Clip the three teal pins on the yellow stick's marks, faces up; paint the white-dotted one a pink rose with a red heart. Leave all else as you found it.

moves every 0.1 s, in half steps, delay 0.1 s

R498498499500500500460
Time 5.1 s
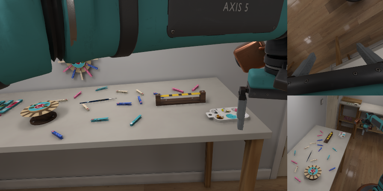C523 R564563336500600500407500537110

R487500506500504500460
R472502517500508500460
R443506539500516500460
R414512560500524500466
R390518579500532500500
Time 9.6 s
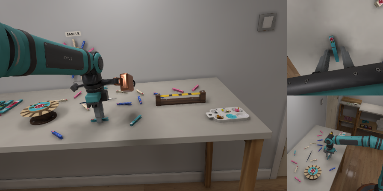C523 R449594419500600500501500600030

R501498498500500500470
hold
hold
hold
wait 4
R501476498
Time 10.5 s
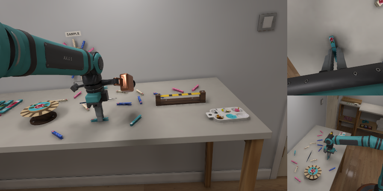C523 R449595419500600500501500600009

R505456498500502500500
R522436499500512500500
R540434500500526500500
R568448502500542500500
R589470501500554500500
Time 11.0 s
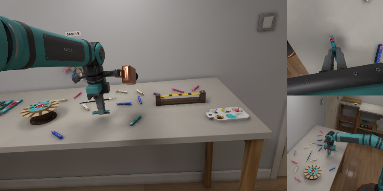C523 R453585419500600500510500600009

R610486502500566500500
R620492504500574500500
R626492504501580498500
R629494503499582497500
R631494504499582497500
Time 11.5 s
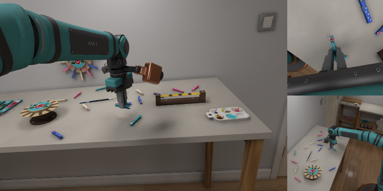C523 R476582420500600500557500582009

R631494504500582500500
R631492504500580500500
R631494504500580500500
R627494502500578500500
R620496504501574498500
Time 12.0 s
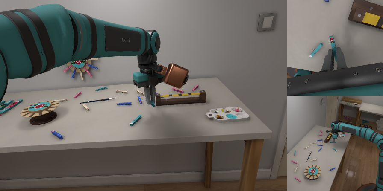C523 R507581422499600500595501530009

R599500509501562498500
R579506516499548497500
R549516529498530499500
R528522534500518500500
R509518527
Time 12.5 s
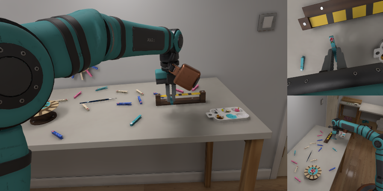C523 R522583425500600500600500498009

hold
hold
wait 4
R496496499
hold
hold
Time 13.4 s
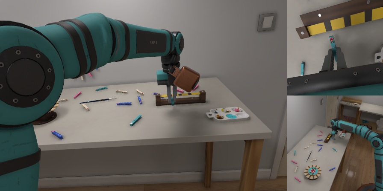C523 R523585428500600500600500496009

hold
R498498499
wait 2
R499498508
R500500517
R501502522
R501502520
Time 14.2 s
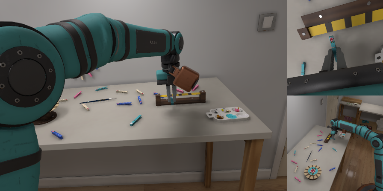C523 R523585430500600500600500496009

R500498513
hold
hold
hold
R499498508
R499500519
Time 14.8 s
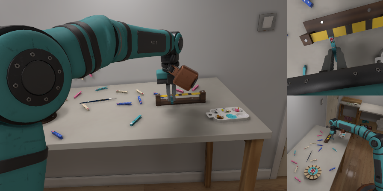C523 R523585432500600500600500496009

R500500530
R501500537
R500500528
hold
hold
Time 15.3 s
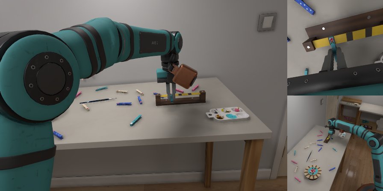C523 R524586437500600500600500496009

hold
hold
R496498500500500500521
hold
hold
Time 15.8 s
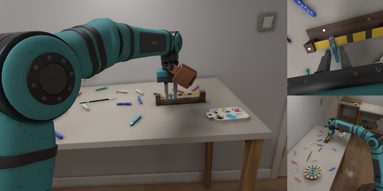C523 R523586437500600500600500496030

hold
R499494497
R499478497501498498500
R497462497501492498500
R488454493500478500500
R479458488500462500500
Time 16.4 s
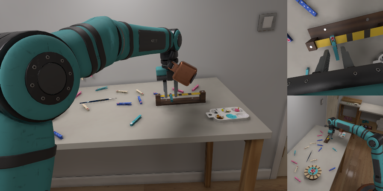C523 R523582437500600500600500498030

R467474479500440500500
R457488471500420500500
R449496466500404500500
R445500465500394500500
R442500461500388500500
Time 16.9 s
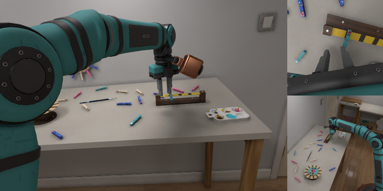C523 R516578432500600500588500547030

R442500461500386500500
R440498461500384500500
R442498461500384500500
R442500461500386500500
R442500461502386501500
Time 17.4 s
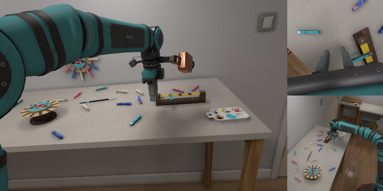C523 R503579424500600499516501599030

R439500463502386501500
R442500461502386501500
R444500462500388500500
R446500463500394500500
R454504470500410500500
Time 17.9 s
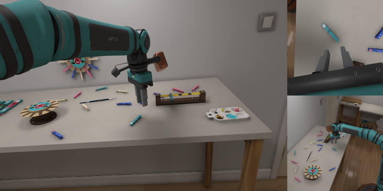C523 R490580416501600500438501578030

R464510476500430500500
R478522485500456500500
R486530491499474502500
R494524493
hold
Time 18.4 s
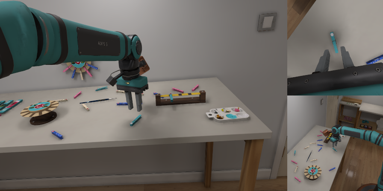C523 R486584413501600500415501553030

R499502497502500501500
hold
hold
hold
R500520500
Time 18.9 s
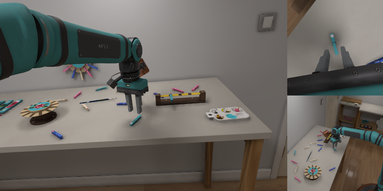C523 R485585413500600500415500552030

R502540501
R502554501
R501550498
R501532498
hold
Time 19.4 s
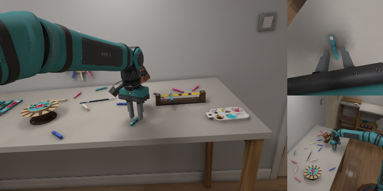C523 R486594413500600500415500552030

hold
hold
R499498497500500500470
hold
hold
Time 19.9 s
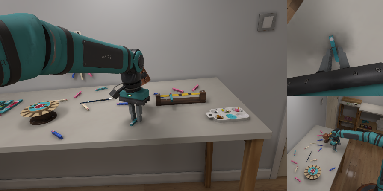C523 R486595413500600500415500552009

hold
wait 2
R500478500
R503458499500504500500
R511438500500516500500
R523432502500532500500
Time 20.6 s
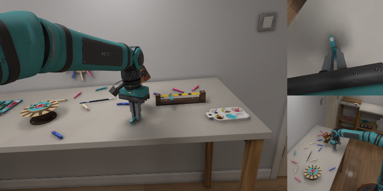C523 R486590413500600500416500555009

R538444506500552500500
R553464507500568500500
R567480508500586500500
R575486511500596500500
R579486510501604498500
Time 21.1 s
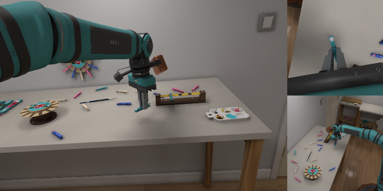C523 R496582414499600500447499585009

R581486511499606497500
R581488511499606497500
R581488513498606499500
R581488513500606500500
R579488510500606500500
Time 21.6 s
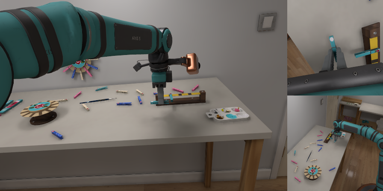C523 R513580417500600500521500598009

R581486511501606498500
R581486511500606500500
R581486513500606500500
R579488512500606500500
R572490512498598499500
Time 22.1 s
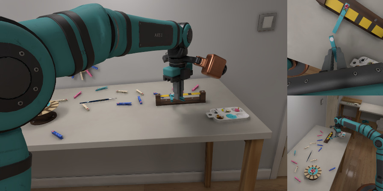C523 R532577420500600501588500548009

R566494512498588499500
R553512519500570500500
R541530528500556500500
R526542533500534500500
R512544530500518500500
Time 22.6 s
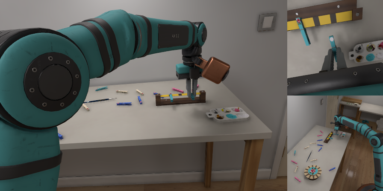C523 R543581425500600500600500498009

R503528520
hold
hold
hold
R498498506
R498500510
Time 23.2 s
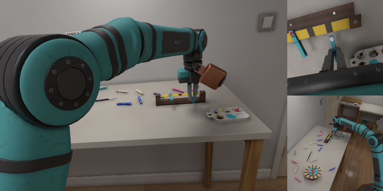C523 R544585428500600500600500496009

R499500515
R499500515
R498498510
hold
hold
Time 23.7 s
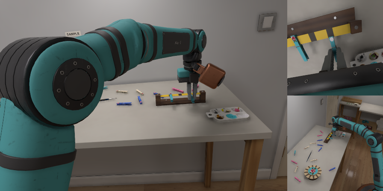C523 R544585431500600500600500496009

hold
R498498510
R499498521
R500498530
R499500536503502499500
R498500527
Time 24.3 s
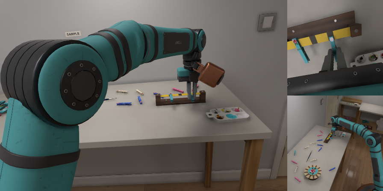C523 R545585433500600499600500496010

hold
hold
hold
hold
R497498503503500499521
hold
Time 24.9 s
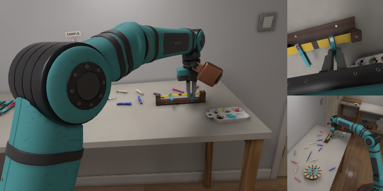C523 R545585436500600500600500495009

hold
hold
R496484499500498500500
R496466499
R487444501498490499500
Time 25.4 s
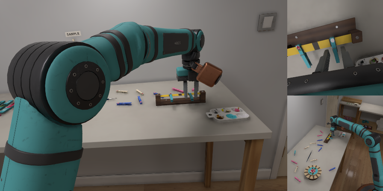C523 R544585436501600500600499495030

R472428507498480499500
R452428514496462500500
R431440519494444500500
R414456524492428499500
R400466527492418497500
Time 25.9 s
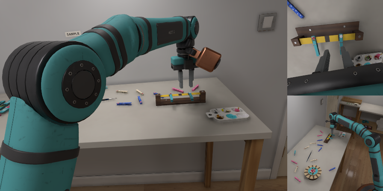C523 R538573438501600498599500514030

R395466530493414495500
R393466531493412495500
R393466531492410493500
R394468533494410493500
R394468533495410492500
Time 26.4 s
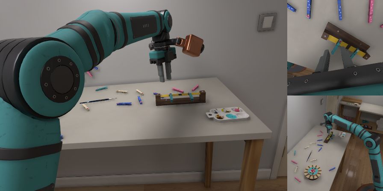C523 R515566445507600494567500574030

R394468533496410492500
R394468533497410490500
R395468536499410491500
R395468536499410491500
R394466538501410492500
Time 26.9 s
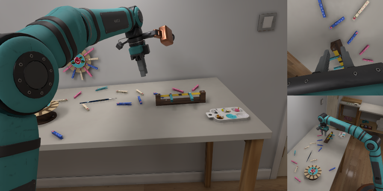C523 R493559453517599499507500600030

R392466537503410492500
R392466537503410491500
R392466537505410491500
R392466537507410494500
R390466538508410495500
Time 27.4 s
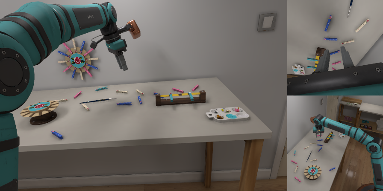C523 R470553461520597512444501583030

R390466538508410496500
R388466538510410497500
R388466538510410497500
R391468536511412500500
R394468533509414499500
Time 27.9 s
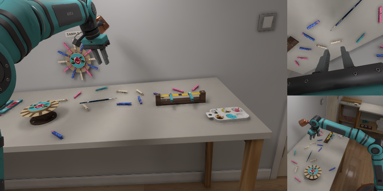C523 R449547468512596526407501537030

R409474528508426501500
R428478520506444502500
R457486514505464504500
R479490505
hold
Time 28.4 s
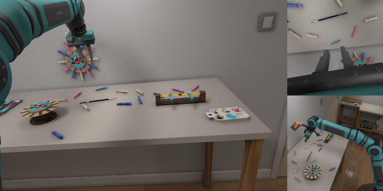C523 R431542474497594533401501488030

hold
R501496498500500500500
R501498498
hold
hold
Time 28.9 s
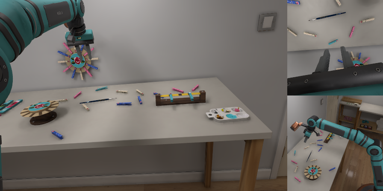C523 R429542474495594534401500485030

hold
R504496495
hold
R504496495
R503496497
hold
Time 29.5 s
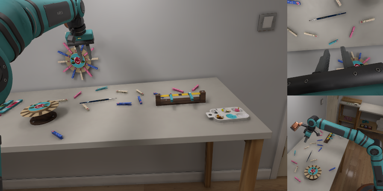C523 R430542474495594534401500485030

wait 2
R500506504496488499500
R500518513492474499500
R500540528482450496500
R500558540476432491500
R500568551471416485500
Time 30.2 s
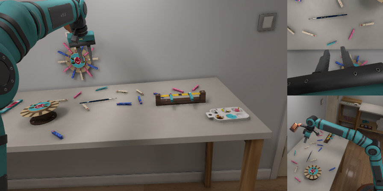C523 R430545476492595529404501473030

R503574556472408483500
R505574555473406480500
R509574557475406476500
R508572558479406471500
R509572563484404468500
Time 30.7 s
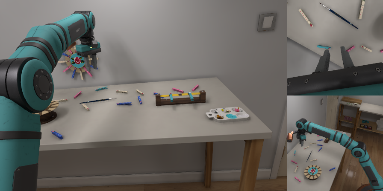C523 R430562489497600503446501416030

R511574564489404466500
R512572566494406466500
R512570566498408465500
R510564565501414468500
R508550552505430474500
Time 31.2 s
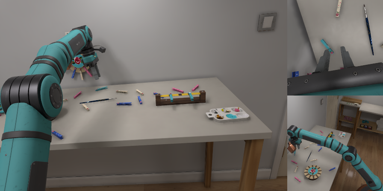C523 R432578504521598503512500401030

R505534538504450482500
R504514518503472491500
R502504507
hold
hold
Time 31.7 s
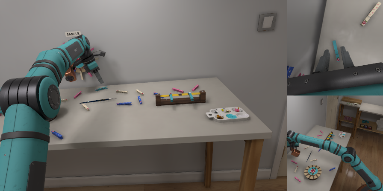C523 R433584510528595512540499408030

hold
hold
R501512496498500506500
R502528494496502511500
R502540494496502511500
R501542496497502509500
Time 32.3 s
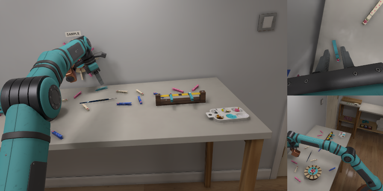C523 R433588510524596510539500408030

R499534497
R499528497
hold
R500506496
hold
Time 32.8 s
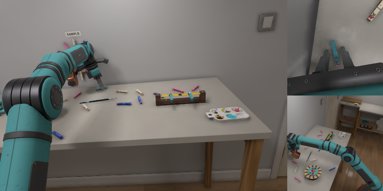C523 R433594510522597509539500408030

hold
R501496498502500501470
hold
hold
hold
hold
